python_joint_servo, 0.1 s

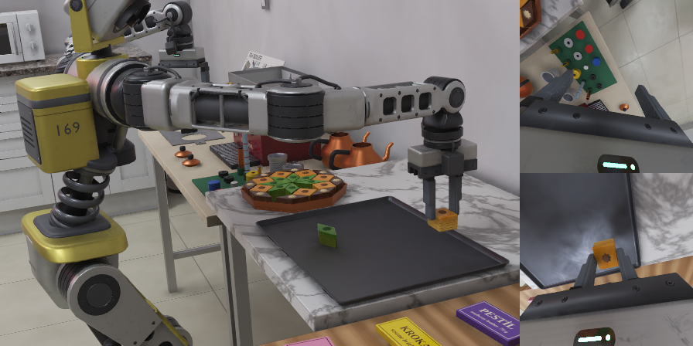R joints 88 68 -92 70 -90 87 -74, 469 -501 89, 0 -1 -100, 97 -24 0, 36. L joints 112 74 -91 122 -74 104 -94, 340 301 221, 0 0 -100, -59 81 0, 110. Torso joints 364. Base. Camera -363 -1350 528, 46 84 -29, 86 -50 -7
right.servo_j([1.544, 1.185, -1.603, 1.221, -1.567, 1.511, -1.294])
right.gripper.move(0.036)
left.servo_j([1.946, 1.285, -1.580, 2.125, -1.290, 1.808, -1.635])
left.gripper.move(0.110)
torso.move(0.364)
base.move(0.000, 0.000, 0.000)

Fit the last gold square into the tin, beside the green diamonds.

right.servo_j([1.541, 1.211, -1.590, 1.440, -1.575, 1.521, -1.104])
right.gripper.move(0.034)
